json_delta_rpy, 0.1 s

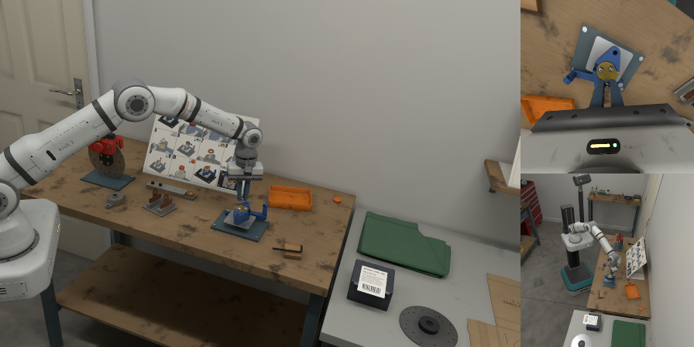R 735 136 110, -1 0 -100, -100 10 0, 10. Base. Camera 379 -1023 852, 29 83 -47, 95 -28 10

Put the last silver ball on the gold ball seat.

{"arm": {"position": {"x": 0.8, "y": 0.0, "z": -1.9}, "grip": 0.00}}
